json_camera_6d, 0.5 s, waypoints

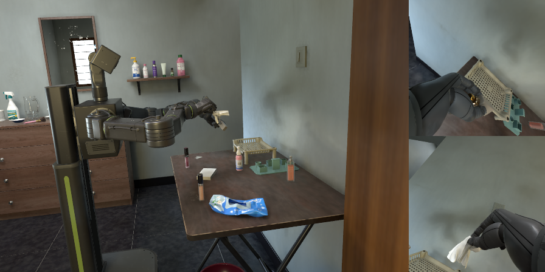R 42 -116 1429, 62 35 70, 56 -82 -9, 0, tips 14 33 106, 14 45 106, 5 36 58, -8 35 51, -18 34 46. L 96 -65 1704, 48 48 -73, -65 -37 -67, 14, tips 12 -24 104, 20 -51 105, 6 -51 105, -9 -36 47, -18 -35 43. Base. Camera 1252, -6 -97 -22
{"right": {"position": [0.042, -0.116, 1.429], "rotation": [-0.542, -0.450, 0.710, 0.563, -0.822, -0.090], "gripper": 0.000, "thumb": [0.014, 0.033, 0.106], "index": [0.014, 0.045, 0.106], "middle": [0.005, 0.036, 0.058], "ring": [-0.008, 0.035, 0.051], "little": [-0.018, 0.034, 0.046]}, "left": {"position": [0.096, -0.065, 1.704], "rotation": [0.591, -0.796, -0.134, -0.648, -0.369, -0.666], "gripper": 0.014, "thumb": [0.012, -0.024, 0.104], "index": [0.020, -0.051, 0.105], "middle": [0.006, -0.051, 0.105], "ring": [-0.009, -0.036, 0.047], "little": [-0.018, -0.035, 0.043]}, "base": [0.000, 0.000, 0.000]}

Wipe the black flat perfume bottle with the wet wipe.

{"right": {"position": [0.002, -0.095, 1.384], "rotation": [-0.552, -0.298, 0.779, 0.321, -0.938, -0.131], "gripper": 0.000, "thumb": [0.013, 0.041, 0.103], "index": [0.015, 0.037, 0.104], "middle": [0.005, 0.036, 0.058], "ring": [-0.008, 0.035, 0.051], "little": [-0.018, 0.034, 0.046]}, "left": {"position": [0.088, -0.053, 1.566], "rotation": [0.593, -0.800, 0.093, -0.652, -0.544, -0.528], "gripper": 0.000, "thumb": [0.014, -0.042, 0.098], "index": [0.018, -0.043, 0.102], "middle": [0.004, -0.040, 0.100], "ring": [-0.009, -0.036, 0.047], "little": [-0.018, -0.034, 0.044]}, "base": [0.000, 0.000, 0.000]}
